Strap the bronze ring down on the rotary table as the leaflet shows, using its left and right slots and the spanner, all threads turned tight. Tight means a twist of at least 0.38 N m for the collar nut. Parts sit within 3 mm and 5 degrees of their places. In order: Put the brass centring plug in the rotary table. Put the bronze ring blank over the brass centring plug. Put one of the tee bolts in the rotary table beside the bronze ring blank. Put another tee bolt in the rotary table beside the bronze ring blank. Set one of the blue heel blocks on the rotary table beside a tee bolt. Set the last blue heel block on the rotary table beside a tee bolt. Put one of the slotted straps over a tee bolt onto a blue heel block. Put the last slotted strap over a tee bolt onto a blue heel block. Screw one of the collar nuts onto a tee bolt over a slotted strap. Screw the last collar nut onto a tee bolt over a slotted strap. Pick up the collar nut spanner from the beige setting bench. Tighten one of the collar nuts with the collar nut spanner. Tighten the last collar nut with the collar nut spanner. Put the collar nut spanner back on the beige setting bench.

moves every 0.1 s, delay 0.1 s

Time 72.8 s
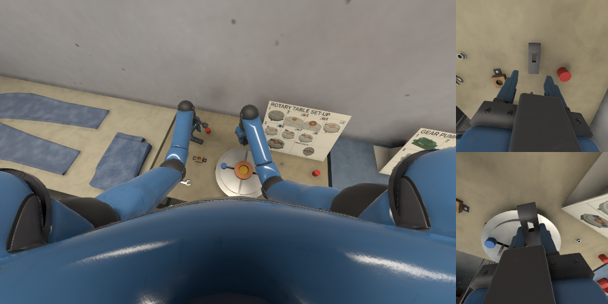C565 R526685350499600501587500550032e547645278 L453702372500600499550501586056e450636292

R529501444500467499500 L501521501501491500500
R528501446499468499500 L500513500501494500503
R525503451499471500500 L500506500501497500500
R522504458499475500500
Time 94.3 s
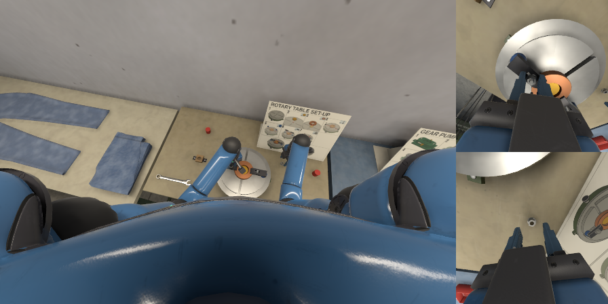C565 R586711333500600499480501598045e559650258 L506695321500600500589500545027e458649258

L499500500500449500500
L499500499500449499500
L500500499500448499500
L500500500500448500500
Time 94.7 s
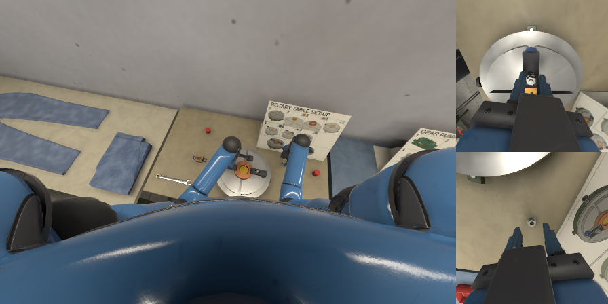C565 R586711333500600499480501598045e559650258 L506695320500600500530500595027e458649257

L500499500500448500500
L500499500500448500500
L500500500500452500500
L500500500500470500500
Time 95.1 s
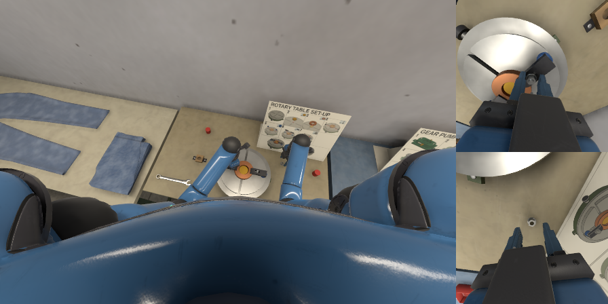C565 R586711333500600499480501598045e559650258 L506695320500600500453500588027e458649258

hold
hold
hold
L500500500500500500473
hold
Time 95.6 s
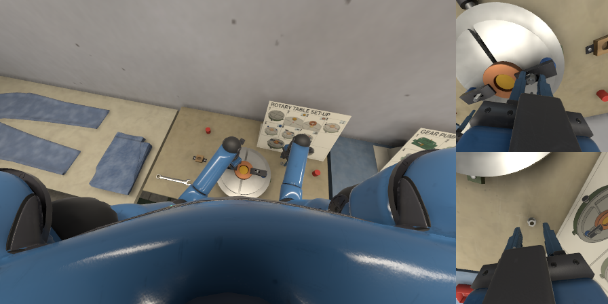C565 R586711333500600499480501598045e559650258 L506695320500600500432500573027e458649258

hold
hold
hold
L500501500
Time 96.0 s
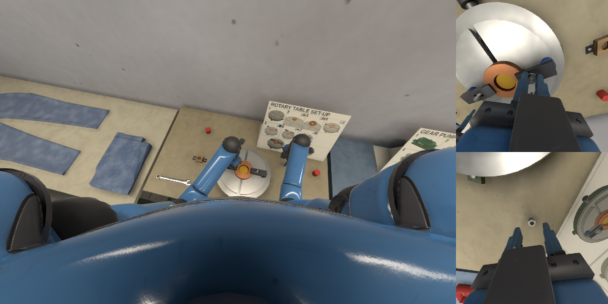C565 R586711333500600499480501598045e559650258 L506694321500600500432500573018e458649258

L500501500500512500500
L500501500500533500500
L500501500501547500500
L500501500501552500500
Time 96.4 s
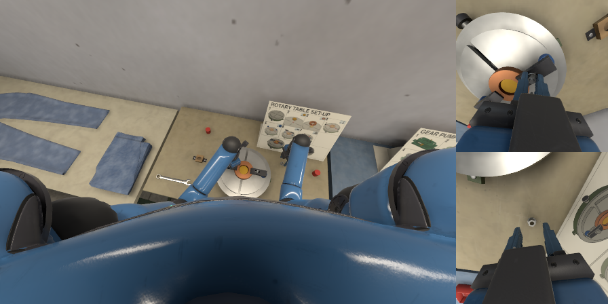C565 R586711333500600499480501598045e559650258 L506695320500600500458500591018e458649258

L500501500501553501500
L500501501500552501500
L500501501500552500500
L500501501500553500500
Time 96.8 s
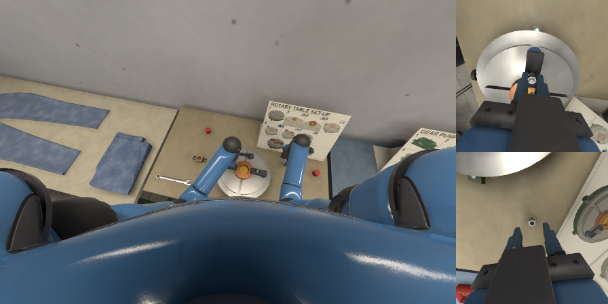C565 R586711333500600499480501598045e559650259 L506695321500600500536500593018e458649258

L500501501501553500500
L500501501501552500500
L501501501501552500500
L501501501500552500500
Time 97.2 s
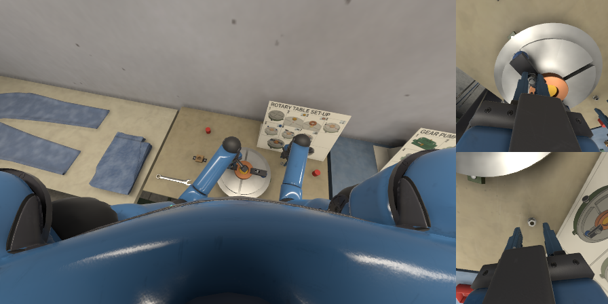C565 R586711333500600499480501598045e559650259 L506695321500600500592500540018e458649258

L501501501500552500500
L501501501500552500500
L501501500501553500500
L501501500501553499500
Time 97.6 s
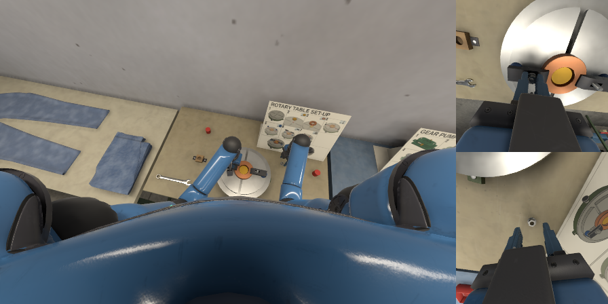C565 R586711333500600499480501598045e559650258 L506695321500600500593500463018e458649258

L500501500500552500500
L500501501500552500500
L500501501500552500500
L500501500500552500500
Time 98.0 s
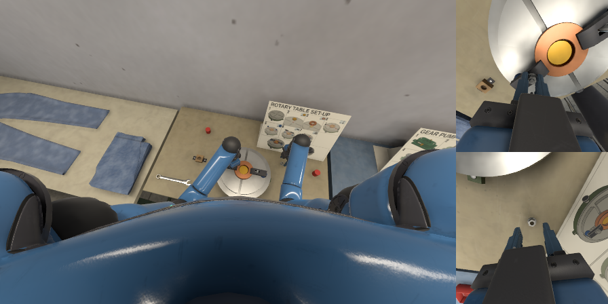C565 R586711333500600499480501598045e559650258 L506695321501600500538500408018e458649258

L501501500501552500500
L501501500501552500500
L500501501501553500500
L500501501501553500500
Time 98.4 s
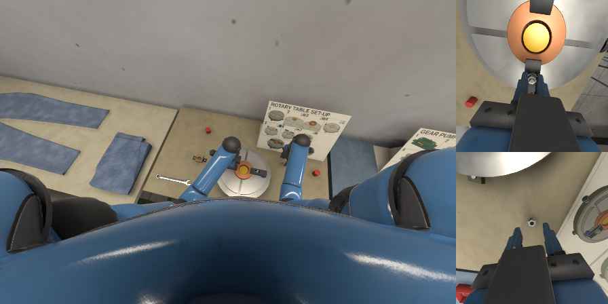C565 R586711333500600499480501598045e559650258 L506695320500600500461500408018e458649258

L501501500501552500500
L501501500501552500500
L500501500500552500500
L500501501500552500500
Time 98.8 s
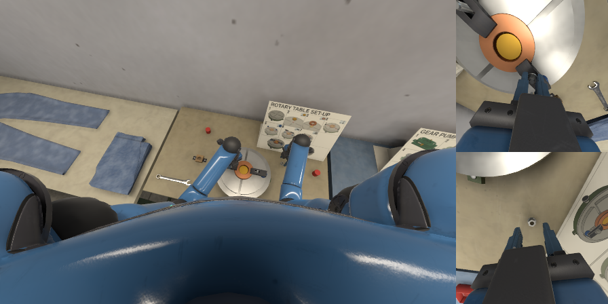C565 R586711333500600499480501598045e559650258 L506695320500600500407500464018e458649258

L500501500501552500500
L500501500501552500500
L500501500500540500510
L500501500500519500509
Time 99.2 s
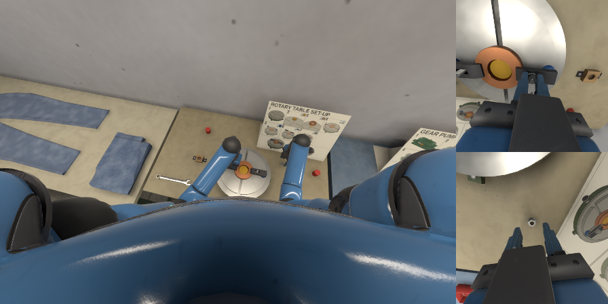C565 R586711333500600499480501598045e559650258 L506695321500600501408500539018e458649258

hold
hold
L500500500500488500500
L500499500500467500500
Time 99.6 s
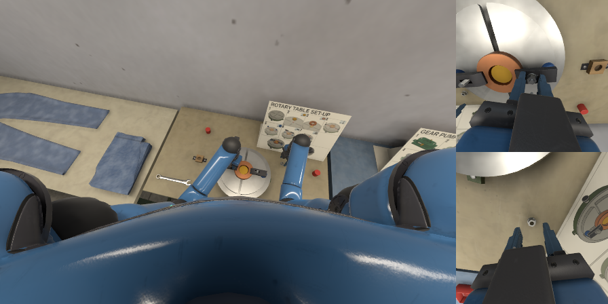C565 R586711333500600499480501598045e559650258 L506695320500600500411500546027e458649257

L500499500500453500500
L500500500500449500500
L500500500500448500500
L500500500500448500500
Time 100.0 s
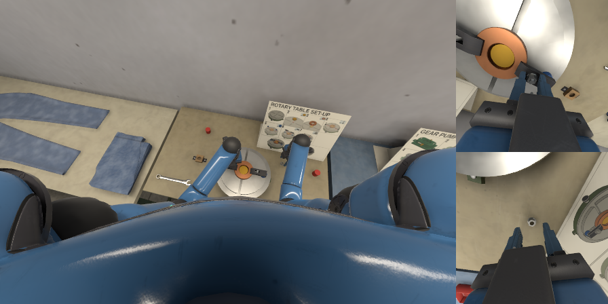C565 R586711333500600499480501598045e559650258 L506695321500600501401500487027e458649258

L500499500500448500500
L500499500500448499500
L500500500500448499500
L500500499499448500500
